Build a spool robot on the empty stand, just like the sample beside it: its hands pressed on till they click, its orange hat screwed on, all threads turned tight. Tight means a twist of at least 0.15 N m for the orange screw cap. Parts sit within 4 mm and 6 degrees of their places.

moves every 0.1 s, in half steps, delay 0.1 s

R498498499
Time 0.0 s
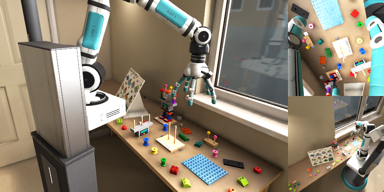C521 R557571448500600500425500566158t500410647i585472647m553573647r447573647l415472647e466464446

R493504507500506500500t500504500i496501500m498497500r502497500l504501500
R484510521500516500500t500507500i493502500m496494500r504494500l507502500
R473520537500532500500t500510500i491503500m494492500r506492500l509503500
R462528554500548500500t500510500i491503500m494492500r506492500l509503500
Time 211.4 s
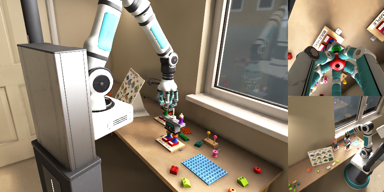C521 R533601490500600500596500527024t500482645i520494646m513518645r489516645l484495645e477466447

R499530494
R499532494
hold
R500520493
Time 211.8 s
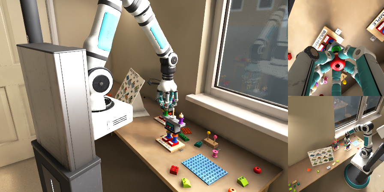C521 R533601490501600500596499527024t500482645i520493646m513518645r490516645l484494645e477466447

R500510493
R499502494
R498498496
R499498497
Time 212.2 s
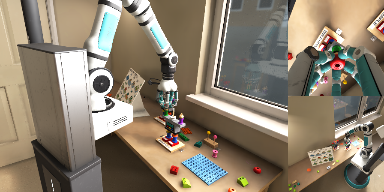C521 R533601489500600500596500527024t500482645i520493646m513518645r489516645l484495645e477466446

hold
hold
hold
hold
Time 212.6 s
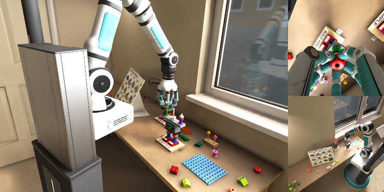C521 R533601489500600499596501527024t500482645i520493646m513518645r489516645l484495646e477466446

hold
R497500498
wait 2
Ri468511476l533511474
hold
Rt500512493i482506490m490485491r511484490l518506489
R499498497t500499500i499500500m500499500r500499500l501500500
Ri501500500m500501500r500501500l499500500
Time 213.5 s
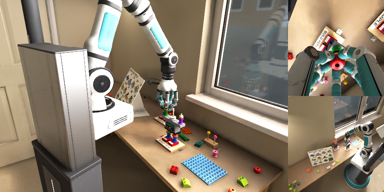C521 R533601489500600499596501527024t500482645i520493646m513518645r489516645l484494646e476465446

hold
Rt500500499i500500499m500500499r500500499l500500499
Ri500500499m500500499r500500499l500500499
Rt500495499i504499499m503503499r497503499l496499499
Rt500493500i506498500m504505500r496505500l492497500
Rt500493501i505499501m504505501r495505501
